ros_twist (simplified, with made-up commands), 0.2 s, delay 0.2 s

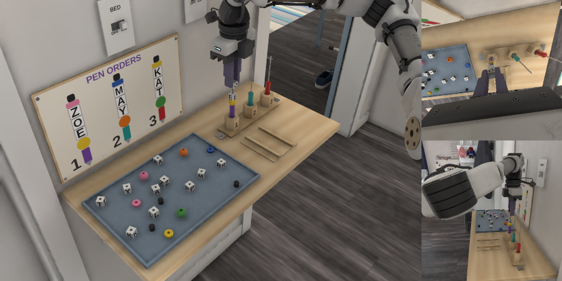R 704 37 155, -1 0 -100, 5 -100 0, 15. Camera 170 684 670, 52 -56 -65, -73 -68 -1

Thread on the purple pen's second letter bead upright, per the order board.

twist: {linear: {x: 0.001, y: -0.001, z: -0.009}, angular: {x: 0.00, y: 0.00, z: 0.00}}
gripper: {position: 0.000}
